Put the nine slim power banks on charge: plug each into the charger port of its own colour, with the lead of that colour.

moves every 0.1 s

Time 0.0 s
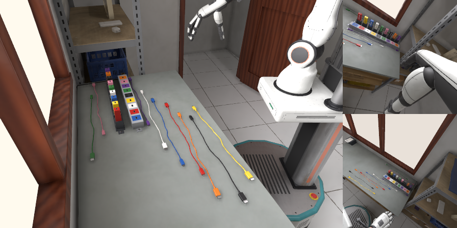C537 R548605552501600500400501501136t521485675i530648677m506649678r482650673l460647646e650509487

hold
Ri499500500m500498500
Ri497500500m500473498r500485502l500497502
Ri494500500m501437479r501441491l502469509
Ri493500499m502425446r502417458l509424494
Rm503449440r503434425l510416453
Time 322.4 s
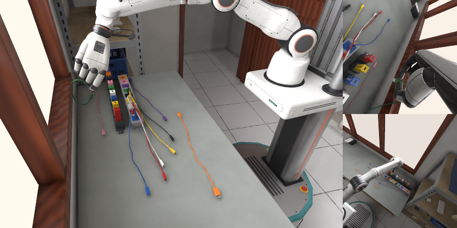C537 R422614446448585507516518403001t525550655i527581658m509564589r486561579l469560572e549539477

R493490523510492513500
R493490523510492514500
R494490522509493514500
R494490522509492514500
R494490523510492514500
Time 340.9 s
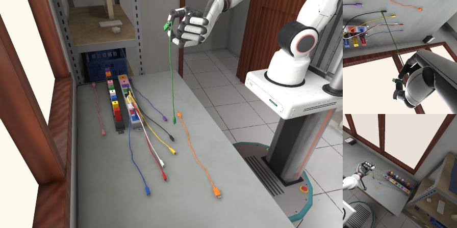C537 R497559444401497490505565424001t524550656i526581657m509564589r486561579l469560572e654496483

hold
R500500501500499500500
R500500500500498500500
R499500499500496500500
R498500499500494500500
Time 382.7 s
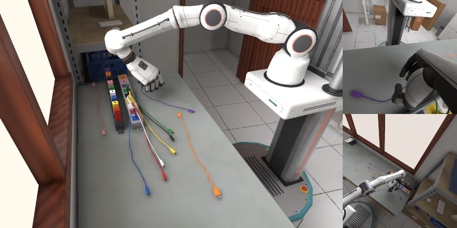C537 R473653508498593536593515467012t524543654i525591656m509562605r486557594l470555584e541560485

R495501504502493501500
hold
R500499500
hold
R501499500
B500499500
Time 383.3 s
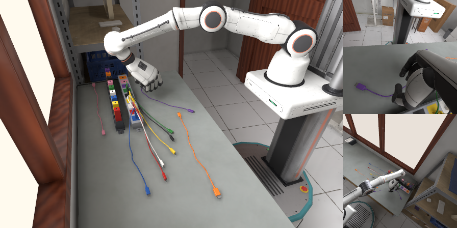C537 R471653509495593537595516473012t524543654i525591656m509562605r486557594l470555584e541560484

B500490500
B500475500
B500460500
B500453500
B501454500
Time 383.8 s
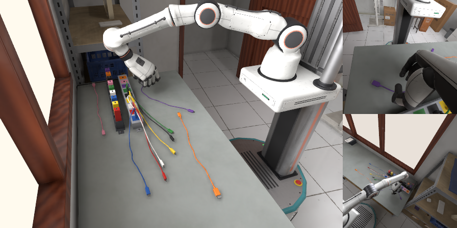C537 R467653524495593538595516473012t524543654i525591656m509562605r486557594l470555584e536560499

B501463500
B500479500
hold
hold
hold
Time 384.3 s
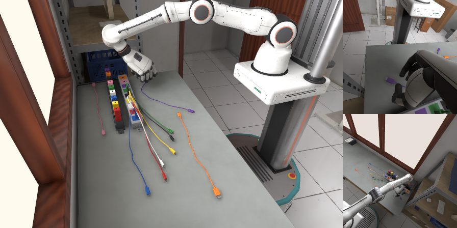C537 R464653533495593537595516473012t524543654i525591656m509562605r486557594l470555584e533560508

hold
hold
hold
hold
R504504506500501500500
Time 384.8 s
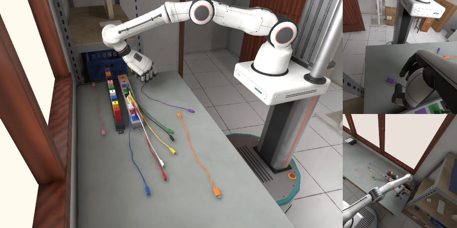C537 R464653533495593537595516473012t524543654i525591656m509562605r486557594l470555584e533560508

R507509513500502500500
R509515518500503499500
R508518516500503499500
R506516510500502500500
R503510504
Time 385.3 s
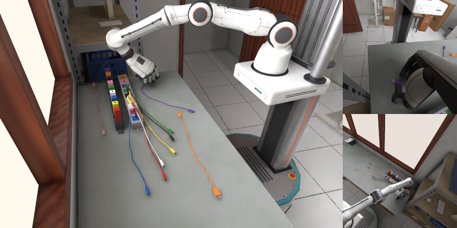C537 R467661541498593537594515469012t524543654i525591656m509562605r486557594l470555584e533563513

R501504500
hold
hold
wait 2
R502500500
hold
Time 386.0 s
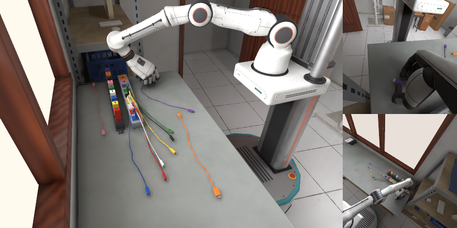C537 R467662541497593537594515469012t524543654i525591656m509562605r486557594l470555584e532563513

R501500500
R501500499
R501501499
R501501500
R501502500
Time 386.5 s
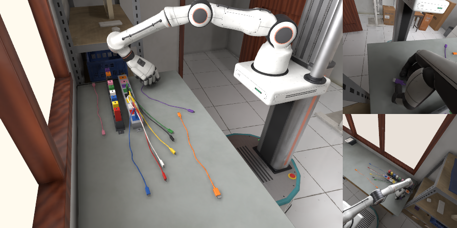C537 R467663541497593537594515469012t524543654i525591656m509562605r486557594l470555584e532564513

R501502500
R501499500
Ri500500501
R501499500
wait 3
R501499500
R501498500t500503500i500498500
Rt500505500i500495500
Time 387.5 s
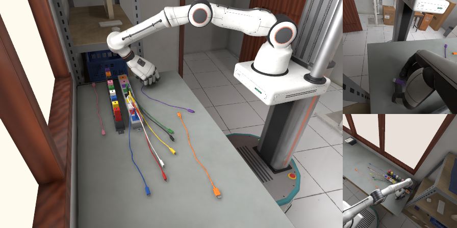C537 R467663541497593537594515469010t524544654i525589657m509561605r486557594l470555584e532564513

hold
Rt500503500i501495500
Rt500502500i501495500
Rt500502500i501495500
Rt500503500i500495500
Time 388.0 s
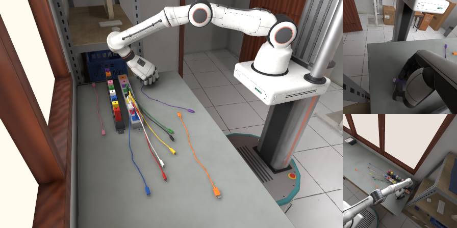C537 R467663541497593537594515469001t525549655i526581657m509561605r486557594l470555584e532564513

Rt500504500i500495500
Rt500503498i500496498
Rt502513493i503487492m500500497r500500497l500501497
Rt503522487i505479486m500499495r500500496l501500496
Rt504526486i505477485r500500496l501501496
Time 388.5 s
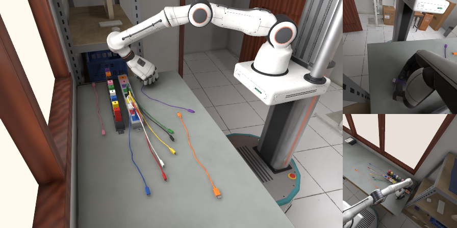C537 R467663541497593537594515469000t524549655i526580657m509561601r486557590l470556581e532564513

Rt503527485i505475484m500500495r500500496l501501496
R502497500m500500495r500500496
R502494500m500500496r500501496l500501497
R501490500m500500496r500501496l500501497
R501487499m500500496r500501496l500501497
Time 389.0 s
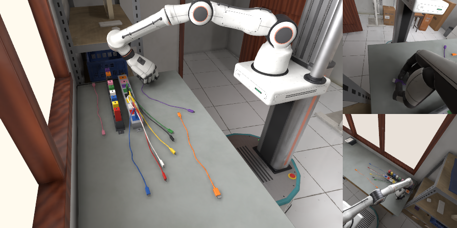C537 R467661541497593537594515469000t525549655i527580657m509561594r486558584l470558576e533562513

R501483499m500500496r499501496l500501497
R501481500m500501497l500501497
R501487501m500502498r499502498
R502495500
Rm500502498r500502499
